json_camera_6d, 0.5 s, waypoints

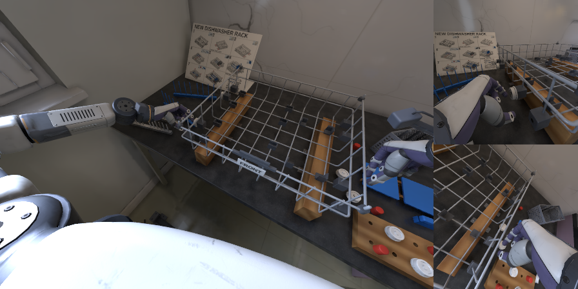R 389 80 376, -13 77 62, 49 -49 72, 5, tips 16 32 125, 16 60 125, 6 44 74, -10 40 66, -21 39 59. L -117 -84 611, 66 57 49, -48 82 -31, 23, tips 15 -20 125, 15 -73 125, 6 -43 74, -10 -40 66, -21 -39 60. Base. Camera 512, 0 -62 -79
{"right": {"position": [0.389, 0.080, 0.376], "rotation": [-0.859, -0.403, 0.315, 0.494, -0.493, 0.716], "gripper": 0.005, "thumb": [0.016, 0.032, 0.125], "index": [0.016, 0.060, 0.125], "middle": [0.006, 0.044, 0.074], "ring": [-0.010, 0.040, 0.066], "little": [-0.021, 0.039, 0.059]}, "left": {"position": [-0.117, -0.084, 0.611], "rotation": [0.581, 0.029, -0.814, -0.475, 0.823, -0.310], "gripper": 0.023, "thumb": [0.015, -0.020, 0.125], "index": [0.015, -0.073, 0.125], "middle": [0.006, -0.043, 0.074], "ring": [-0.010, -0.040, 0.066], "little": [-0.021, -0.039, 0.060]}, "base": [0.000, 0.000, 0.000]}

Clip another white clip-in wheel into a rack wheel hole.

{"right": {"position": [0.389, 0.080, 0.376], "rotation": [-0.859, -0.403, 0.316, 0.494, -0.493, 0.716], "gripper": 0.005, "thumb": [0.015, 0.032, 0.124], "index": [0.016, 0.062, 0.125], "middle": [0.006, 0.044, 0.074], "ring": [-0.010, 0.040, 0.066], "little": [-0.021, 0.039, 0.060]}, "left": {"position": [-0.108, -0.092, 0.614], "rotation": [0.581, 0.029, -0.814, -0.476, 0.823, -0.310], "gripper": 0.026, "thumb": [0.015, -0.018, 0.125], "index": [0.015, -0.076, 0.125], "middle": [0.006, -0.043, 0.075], "ring": [-0.010, -0.040, 0.066], "little": [-0.021, -0.039, 0.060]}, "base": [0.000, 0.000, 0.000]}
